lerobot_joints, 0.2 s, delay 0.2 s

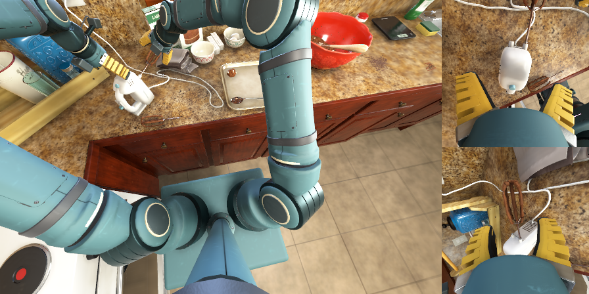R joints -18 48 8 79 1 24 46, 680 134 182, 41 57 -71, -32 -64 -70, 63. L joints 12 22 7 94 -15 52 -35, 586 279 193, 21 -15 -97, -57 -82 0, 87. Torso joints 113. Camera 67 -11 575, 38 -7 -92, -19 -98 0
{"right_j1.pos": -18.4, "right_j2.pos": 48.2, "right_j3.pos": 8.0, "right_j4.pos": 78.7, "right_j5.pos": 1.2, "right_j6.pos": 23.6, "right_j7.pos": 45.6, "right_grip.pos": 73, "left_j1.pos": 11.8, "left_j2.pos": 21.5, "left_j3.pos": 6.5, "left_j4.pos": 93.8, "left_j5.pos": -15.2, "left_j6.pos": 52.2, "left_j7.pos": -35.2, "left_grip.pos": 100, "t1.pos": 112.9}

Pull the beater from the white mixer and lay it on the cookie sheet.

{"right_j1.pos": -18.4, "right_j2.pos": 48.6, "right_j3.pos": 8.0, "right_j4.pos": 78.5, "right_j5.pos": 1.2, "right_j6.pos": 23.6, "right_j7.pos": 45.5, "right_grip.pos": 71, "left_j1.pos": 11.9, "left_j2.pos": 21.8, "left_j3.pos": 6.4, "left_j4.pos": 94.1, "left_j5.pos": -15.3, "left_j6.pos": 51.7, "left_j7.pos": -35.2, "left_grip.pos": 100, "t1.pos": 112.9}
